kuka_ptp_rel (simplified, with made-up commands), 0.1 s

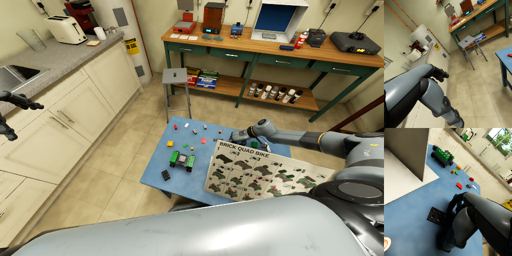R joints 34 69 -83 72 -30 38 66, 464 -321 2, 1 0 -100, 28 96 0, 26, tips 17 17 108, 27 75 109, 6 44 75, -13 40 67. L joints -5 55 39 128 65 -98 12, 434 471 413, 1 0 -100, -100 0 -1, 96, tips 17 13 122, 29 -106 123, 6 -107 125, -18 -107 121. Torso joints 735. Base. Head -7 55. Camera 122 -9 719, 57 -7 -82, -13 -99 0

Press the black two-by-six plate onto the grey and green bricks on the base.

R: PTP_REL {A1 -0.06, A2 -0.17, A3 0.02, A4 -0.27, A5 0.08, A6 0.10, A7 -0.14}
R: GRIP(26.5)
L: PTP_REL {A1 0.05, A2 0.06, A3 -0.10, A4 -0.01, A5 -0.03, A6 0.01, A7 0.07}
